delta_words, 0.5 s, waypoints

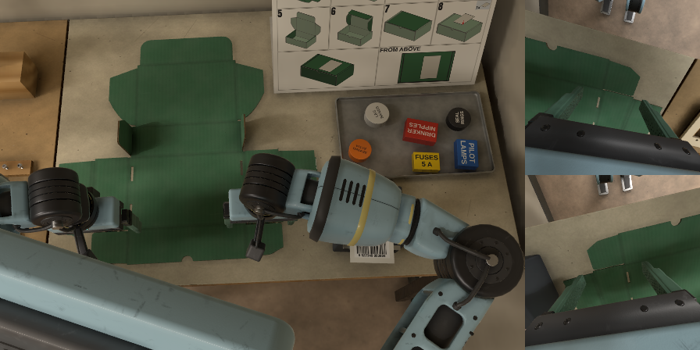R -17 920 238, -7 100 0, -100 -7 -6, 100. L -295 919 222, 6 100 2, -100 6 -6, 100. Base. Camera 978, -1 94 33, 100 1 0

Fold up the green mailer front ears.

R right 4 down 8 near 18 tipnear 1 L left 2 down 8 near 20 tipaway 0 B500500500
